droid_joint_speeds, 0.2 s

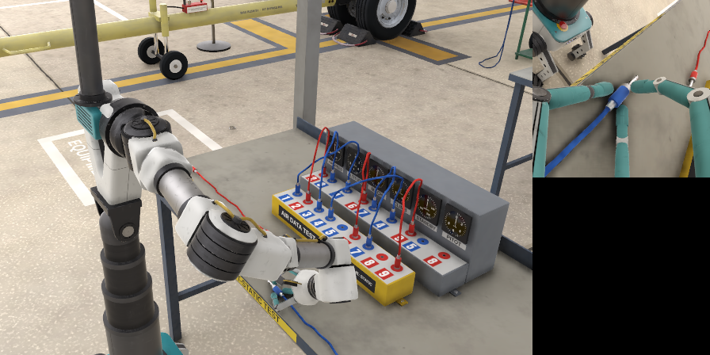R joints 96 100 -125 111 137 -61 -44, 285 -354 16, 2 79 -61, 88 28 39, 25, tips 0 -17 199, 17 10 200, -16 11 199. Torso joints 377. Base. Camera -407 -1311 1020, 49 72 -49, 83 -56 1

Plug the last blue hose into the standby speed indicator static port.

[0.00, 0.00, 0.00, 0.00, 0.00, 0.00, 0.00, 0.88, 0.000, 0.024, -0.002, -0.026, -0.014, 0.000, 0.022, -0.011, -0.003, 0.000, 0.000, 0.000, 0.00]
